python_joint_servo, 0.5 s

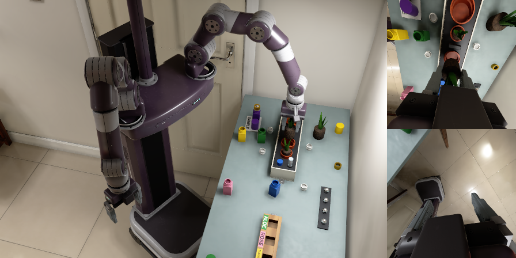R joints 42 23 18 118 0 21 -42, 299 -404 1053, 0 0 -100, 0 -100 0, 94. L joints 24 27 51 74 0 28 97, 420 347 970, 0 0 -100, 86 50 0, 44. Torso joints 851. Base. Camera 1060 -754 2210, -53 47 -71, 70 72 -5
right.servo_j([0.736, 0.406, 0.306, 2.068, 0.001, 0.363, -0.736])
right.gripper.move(0.094)
left.servo_j([0.414, 0.468, 0.886, 1.298, -0.004, 0.492, 1.690])
left.gripper.move(0.044)
torso.move(0.851)
base.move(0.000, 0.000, 0.000)

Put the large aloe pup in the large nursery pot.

right.servo_j([0.735, 0.415, 0.288, 2.078, 0.000, 0.361, -0.735])
left.servo_j([0.417, 0.526, 0.954, 1.209, 0.010, 0.448, 1.674])
left.gripper.move(0.042)
